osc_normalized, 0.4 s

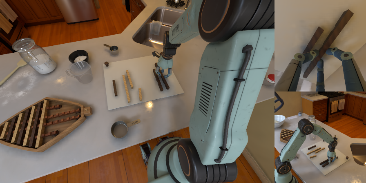R 444 -110 32, 0 0 -100, -3 -100 0, 24, tips 0 -12 148, 21 13 147, -20 13 147. Base. Camera 37 190 596, 49 -15 -86, -30 -96 0

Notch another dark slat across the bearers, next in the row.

[-0.011, 0.069, 0.245, -0.017, -0.007, 0.014, 0.87, 0.000, 0.000, 0.000, 0.000, 0.000, 0.000, 0.000, 0.000, 0.000, 0.000, 0.000, 0.000]
